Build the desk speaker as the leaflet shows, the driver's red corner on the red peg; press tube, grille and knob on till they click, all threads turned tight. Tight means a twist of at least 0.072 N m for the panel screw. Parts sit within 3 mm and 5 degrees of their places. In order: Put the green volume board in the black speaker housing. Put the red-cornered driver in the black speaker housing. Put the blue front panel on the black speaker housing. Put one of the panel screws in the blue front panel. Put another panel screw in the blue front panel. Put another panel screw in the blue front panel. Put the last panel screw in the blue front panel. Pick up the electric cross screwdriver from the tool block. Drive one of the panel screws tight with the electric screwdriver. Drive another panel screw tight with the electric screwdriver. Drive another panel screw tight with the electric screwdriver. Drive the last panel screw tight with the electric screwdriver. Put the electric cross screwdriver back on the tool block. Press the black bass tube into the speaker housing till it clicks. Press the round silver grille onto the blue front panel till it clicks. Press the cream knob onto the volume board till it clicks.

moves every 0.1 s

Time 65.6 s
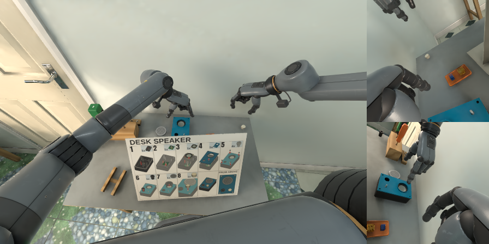C554 R560621355500600500417500556033t517512624i527580625m506544575r487540566e615525279 L497640366498600498402498481068t517512622i529399625m506456575r487460566e427589290 E489554

L491456498499482499500
L485458497500482500500
L478460495500481500500
L472465493500481500500
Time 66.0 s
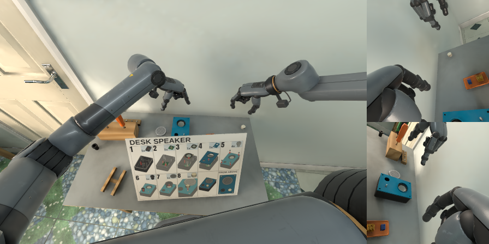C554 R560622355500600500417500556033t517512624i527580625m506544575r487540566e614525279 L491621364499600498411499455068t517512622i529399625m506456575r487460566e416588286 E489554

L465473492500482500500
L461478492500482500500
L459482491500482500500
L458485490500482500500
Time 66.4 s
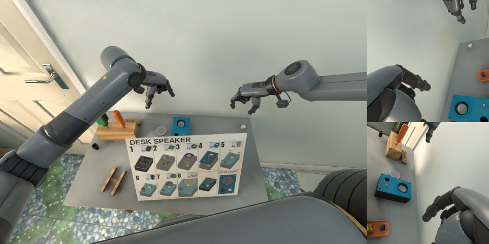C554 R560621355500600500417500556033t517512624i527580625m506544575r487540566e615525279 L475611361500600499426499432068t517512622i529399625m506456575r487460566e404589278 E489554

L457487489500482500500
L456488489499482501500
L456489489499482501500
L456490489500481500500
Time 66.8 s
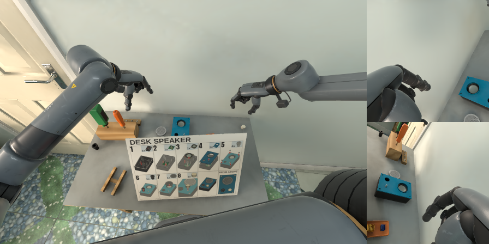C554 R560621355500600500417500556033t517512624i527580625m506544575r487540566e615525279 L456605357500600499447499415068t517512622i529399625m506456575r487460566e394589268 E489554

L456491488500481500500
L456492488500482501500
L456492488500482501500
L456493488500483501500
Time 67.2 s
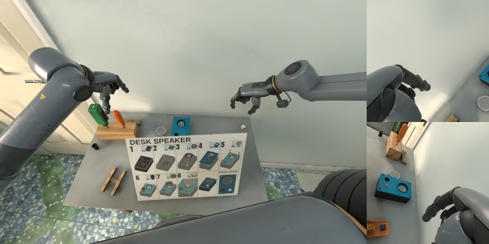C554 R560621355500600500417500556033t517512624i527580625m506544575r487540566e615525279 L437602352501600500473500404068t517512622i529399625m506456575r487460566e387588257 E489554

L457493489500488501500
L461494490499494501500
L468495491499498500500
L476496493
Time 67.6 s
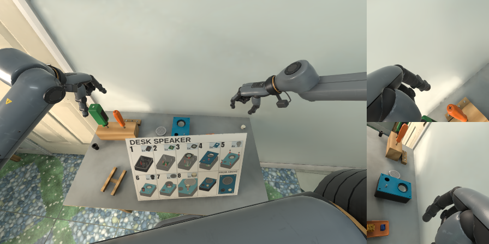C554 R560621355500600501417500556033t517512624i527580625m506544575r487540566e615525279 L420599347500600500485500401068t517512622i529399625m506456575r487460566e382586247 E489554

L487498497
hold
hold
hold
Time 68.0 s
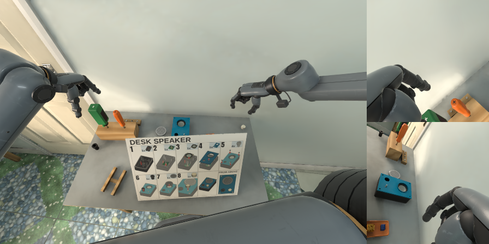C554 R560621355500600501417500556033t517512624i527580625m506544575r487540566e615525279 L417599347500600499484500401068t517512622i529399625m506456575r487460566e381585246 E489554

hold
B501500507
B501500518
L499500500 B502500533
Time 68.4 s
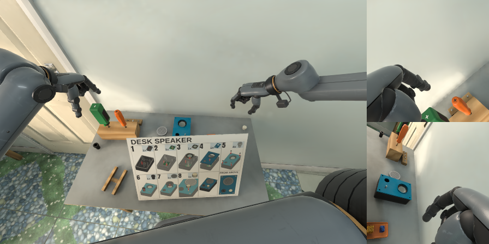C554 R560622355500600501417499556033t517512624i527580625m506544575r487540566e614525279 L417599347500600499484499401068t517512622i529399625m506456575r487460566e381585246 E489554

R498500501 L498500499 B504500546
B505500557
R497500501 L497501500 B505500565
B505500570
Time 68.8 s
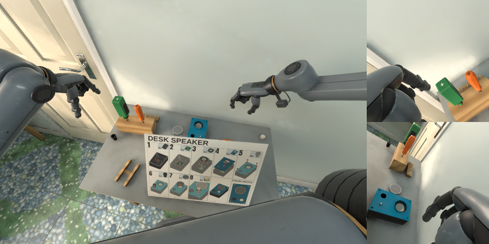C554 R559622355500600500417500556033t517512624i527580625m506544575r487540566e614525279 L416599346500600499484499401068t517512622i529399625m506456575r487460566e381585245 E489554

B506500575
B506501578
B506501578
B506501575
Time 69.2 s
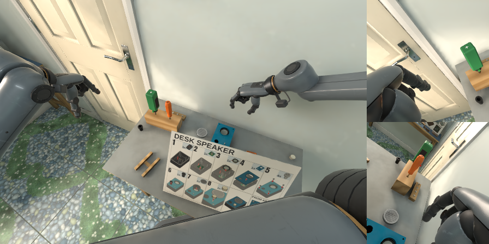C554 R559622355500600500417500556033t517512624i527580625m506544575r487540566e614525279 L416599346500600499484499401068t517512622i529399625m506456575r487460566e381585245 E489554

B506500569
B505500562
B504500552
B503500542
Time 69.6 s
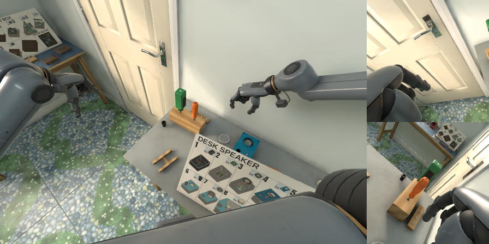C554 R559622355500600500417500556033t517512624i527580625m506544575r487540566e615525279 L416599346500600499484499401068t517512622i529399625m506456575r487460566e381585245 E489554

B502500529
R502500499 L502499500 B501500516
L503499501
R502500499
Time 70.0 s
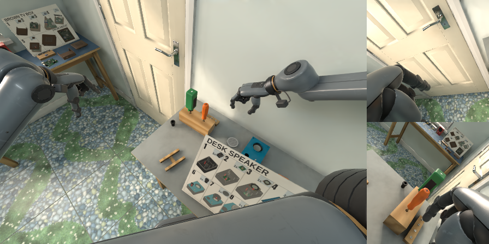C554 R560622355500600500417500556033t517512624i527580625m506544575r487540566e615525279 L417599347501600499484500401068t517512622i529399625m506456575r487460566e381585246 E489554

L501500500
hold
hold
hold
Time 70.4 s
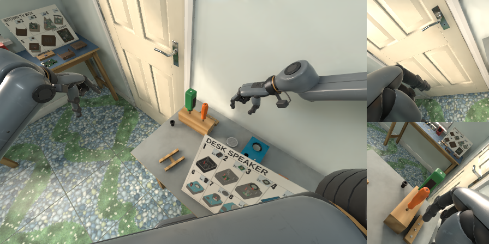C554 R560622355500600501417500556033t517512624i527580625m506544575r487540566e615525279 L417599347500600499484499401068t517512622i529399625m506456575r487460566e381585246 E489554

hold
hold
hold
Rt500498501i500503501
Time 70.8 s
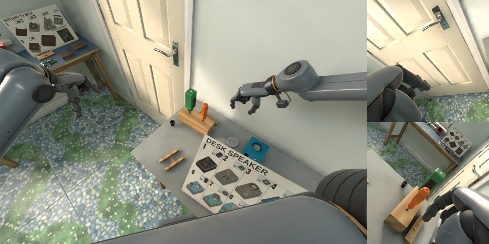C554 R560622355500600501417500556033t517512624i527580625m506544575r487540566e614525279 L417599347500600499484499401068t517512622i529399625m506456575r487460566e381585246 E489554

Rt500491501i501511502
Rt500482500i502519500
Rt500479498i502519498
Rt500484497i501513497
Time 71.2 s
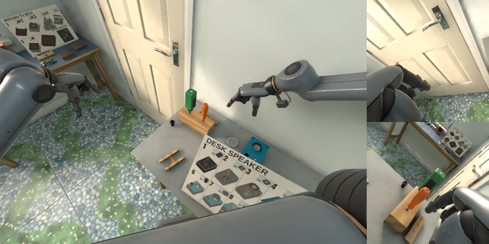C554 R560622355500600501417500556065t517492623i529602625m506544575r487540566e615525279 L417599347500600499484499401068t517512622i529399625m506456575r487460566e381585246 E489554

Rt500492498
hold
hold
R498509504t500502501i500500501
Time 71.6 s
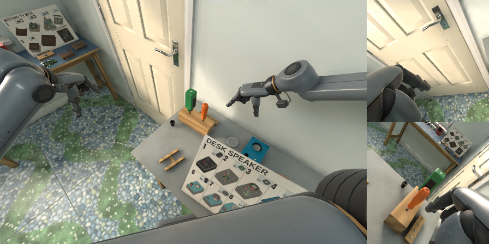C554 R560622355500600501417500556069t517487622i529601625m506544575r487540566e615525279 L417599347500600499484499401068t517512622i529399625m506456575r487460566e381585246 E489554

R497519509t500508502i499495500
R496526512t500512502i499489500e495514519
R496528513t500513501i499489497e496520518
R496530513500501500500i499489492e495522519
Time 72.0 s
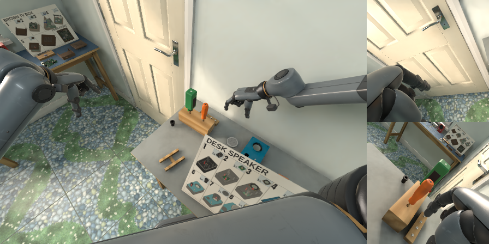C554 R558633360500600500417500556048t517501625i527588623m506544575r487540566e612530287 L417599347500600499484499401068t517512622i529399625m506456575r487460566e381585245 E489554

R494531514i499488485
R493532515t500503495i499489487
R493531516t500508490i499490493
R490529517t500511485i499490498
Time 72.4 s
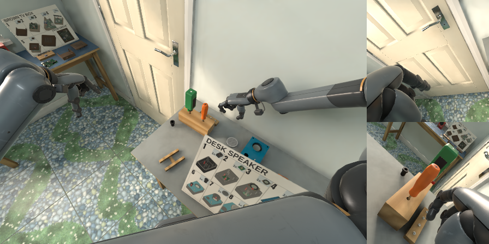C554 R555647367500600499418500557032t517510617i526573609m506544575r487540566e609541296 L417599347500600499484499401068t517512622i529399625m506456575r487460566e381585246 E489554

R487528519t500510488i499488500
R484525520t500509493i499495500
R481522520t500509498i499495500
R479519521t500511499
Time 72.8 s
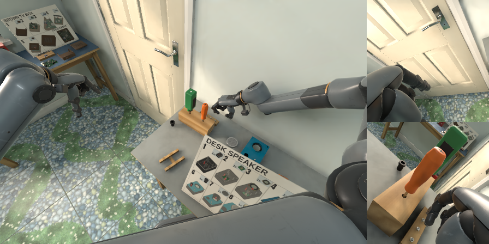C554 R548658376500600500418500557016t517522608i526564609m506544575r487540566e601551304 L417599347500600499484499401068t517512622i529399625m506456575r487460566e381585246 E489554

R477518523t500510500
R473519526t501499499i500496498
R469520528t501505497i499490495m500500498r500500498
R470519526t500501500i500500501m500500501r500500501
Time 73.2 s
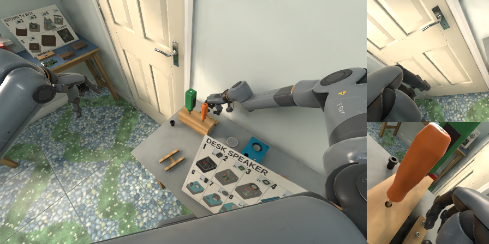C554 R536666387500600500418500557005t518529606i525557606m506544574r487540565e588561313 L417599347500600499484499401068t517512622i529399625m506456575r487460566e381585246 E489554

R474517523i500504502m500500501r500500501
R481513517t499499500i500503501m500500501
R486510512t500501500i500502500
R493505507
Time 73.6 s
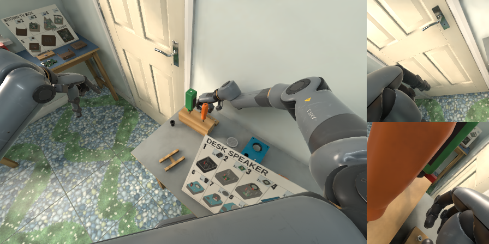C554 R529672394500600500418500557007t517529607i525561608m506544575r487540567e575570317 L417599347500600499484499401068t517512622i529399625m506456575r487460566e381585246 E489554

R497502502
hold
hold
R501505501
R501511502
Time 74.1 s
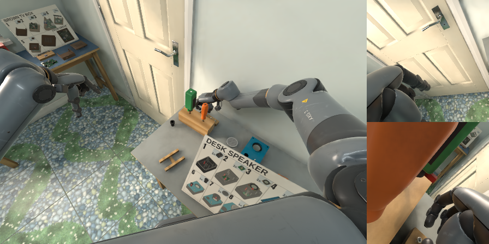C554 R528672395500600500418500557006t517530607i525562609m506544575r487540567e574572317 L417599347500600499484499401068t517512622i529399625m506456575r487460566e381585246 E489554

R501514501
R501513501
R500511500
R500508500
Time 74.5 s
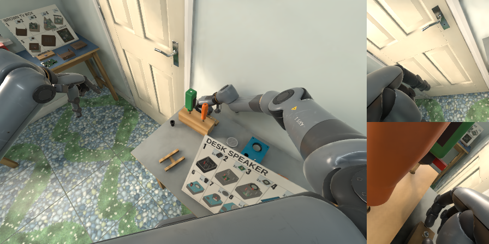C554 R529678395500600500418500557006t517530607i525562609m506544575r487540567e570578316 L417599347500600499484499401068t517512622i529399625m506456575r487460566e381585245 E489554

R500504500
hold
hold
Rt500500501
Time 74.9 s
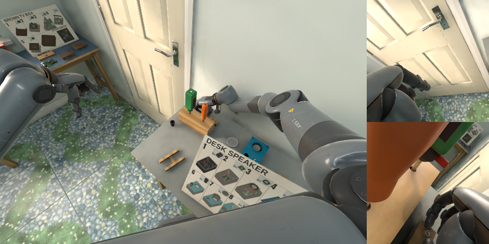C554 R529679395500600500418500557006t517530607i525562609m506544575r487540567e569579315 L417599347500600499484499401068t517512622i529399625m506456575r487460566e381585246 E489554

hold
hold
hold
hold
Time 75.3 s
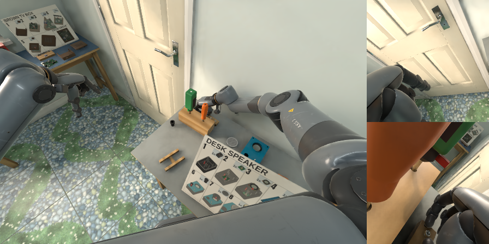C554 R529679395500600500418500557006t517531608i525562609m506544575r487540567e569579315 L417599347500600499484499401068t517512622i529399625m506456575r487460566e381585246 E489554

hold
hold
hold
R501500502
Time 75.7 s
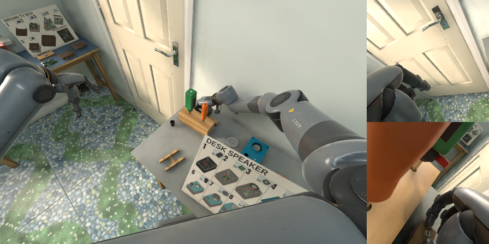C554 R529679395500600500418500557006t517531608i525562609m506544575r487540567e569579315 L417599347500600499484499401068t517512622i529399625m506456575r487460566e381585246 E489554

R502500503t501499500
R502501502
R501503501
hold
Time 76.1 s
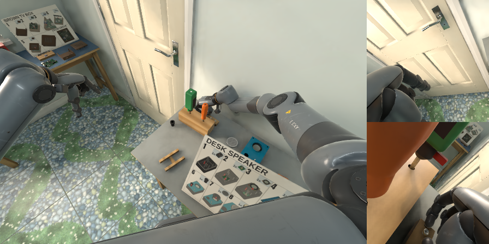C554 R529679396500600500418500557006t518530607i525562608m506544575r487540567e568580315 L417599347500600499484500401068t517512622i529399625m506456575r487460566e381585246 E489554

hold
Rt499500501i500500501
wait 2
R500499500
R499496499
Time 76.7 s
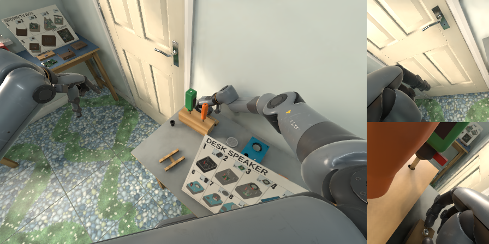C554 R529679396500600500418500557006t518531608i525562609m506544575r487540567e568580315 L417599347500600499484500401068t517512622i529399625m506456575r487460566e381585246 E489554

R498495499
R498497499
hold
hold
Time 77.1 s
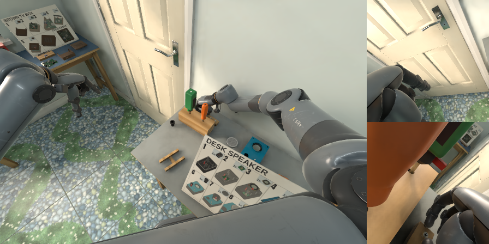C554 R528678396500600500418500557006t517530608i525562609m506544575r487540567e569578316 L417599347500600499484499401068t517512622i529399625m506456575r487460566e381585246 E489554

hold
hold
Rt500505500i500495500
hold
R500500500499500500500i500494500
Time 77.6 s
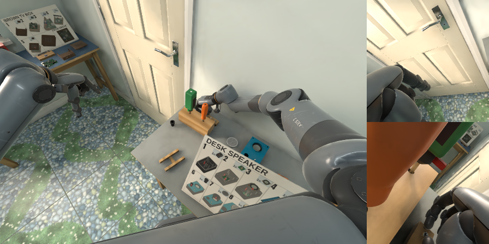C554 R528678395500600500418500557001t517534608i525558609m506544575r487540567e569578316 L417599347500600499484499401068t517512622i529399625m506456575r487460566e381585246 E489554

Rt500503500i500494500
Ri500494500
Rt500499499i500499499
Rt501501498i500498498m500500499r500500499
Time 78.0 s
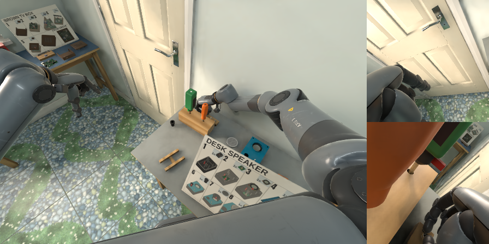C554 R528678396500600499418500557000t517535608i525554610m506544575r487540567e569578316 L417599347500600499484499401068t517512622i529399625m506456575r487460566e381585246 E489554

Rt501503497i500497497m500500497r500500497
hold
Rt501504499m500500497r500500497
Ri500497499m500500497r500500497
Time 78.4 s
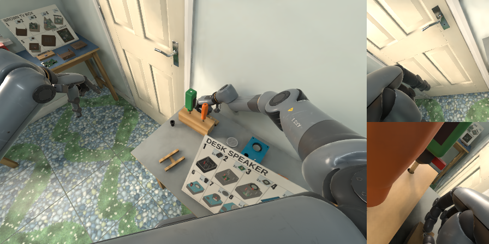C554 R528678396500600499418500557000t517534607i525553608m506544572r487540564e569579316 L417599347500600499484499401068t517512622i529399625m506456575r487460566e381585246 E489554

Rm500500497r500500497
Rm500500497r500500497
R500498500
R500496500m500500497r500501498
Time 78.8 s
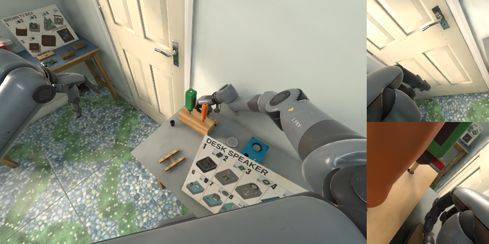C554 R528678395500600499418500557000t517535608i525554609m506544568r487540560e569578316 L417599347500600499484499401068t517512622i529399625m506456575r487460566e381585246 E489554

R500493500
R501491499
R507483494
R515477487
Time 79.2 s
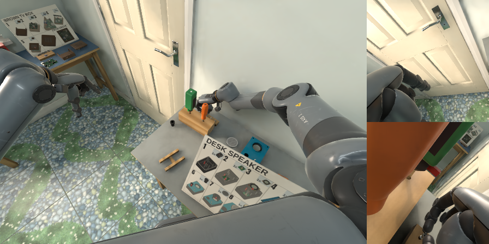C554 R529673394500600499418501557000t518535608i525554609m506544566r487541559e574573317 L417599347500600499484499401068t517512622i529399625m506456575r487460566e381585245 E489554

R527478477
R535484467
R540488463
R541491463
